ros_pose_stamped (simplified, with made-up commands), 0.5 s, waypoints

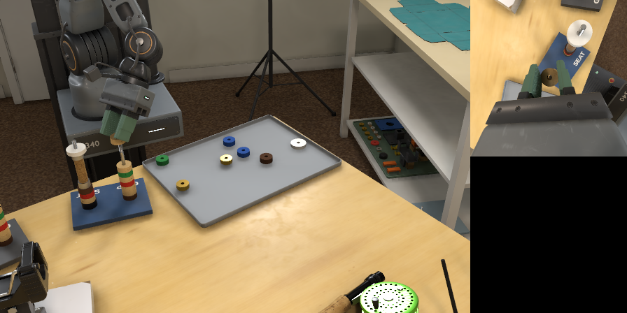R 421 -6 185, 39 -52 -76, -80 -60 0, 29. Base. Camera 1396 -92 729, -79 28 -55, 36 93 -4
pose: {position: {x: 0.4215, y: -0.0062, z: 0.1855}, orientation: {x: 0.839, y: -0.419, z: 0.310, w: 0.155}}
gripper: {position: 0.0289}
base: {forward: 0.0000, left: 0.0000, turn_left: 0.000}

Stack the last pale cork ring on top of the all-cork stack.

pose: {position: {x: 0.4204, y: -0.0043, z: 0.1809}, orientation: {x: 0.839, y: -0.420, z: 0.310, w: 0.154}}
gripper: {position: 0.0230}
